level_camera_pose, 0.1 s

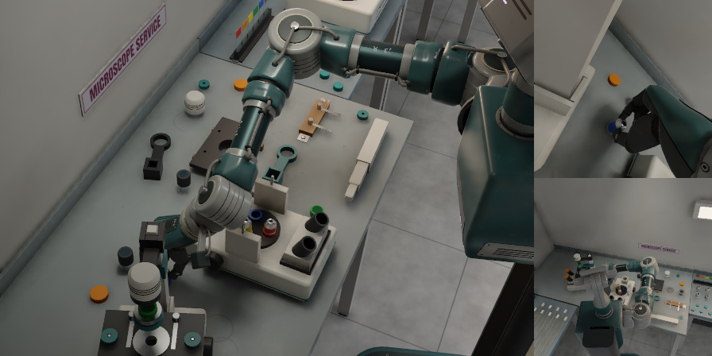R -128 1146 818, 0 100 0, -99 0 14, 7, tips 15 31 124, 15 63 125, 6 43 65, -10 40 58, -21 40 52. Base. Camera 1186, 4 73 68, 100 -5 0
R468786455500600500401500514007t500500500i500500500m500500500r500500500l500500500 B500500500

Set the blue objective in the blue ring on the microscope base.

R469781455500600499401500514000t501515495i502485495m500501499r500500499l500501498
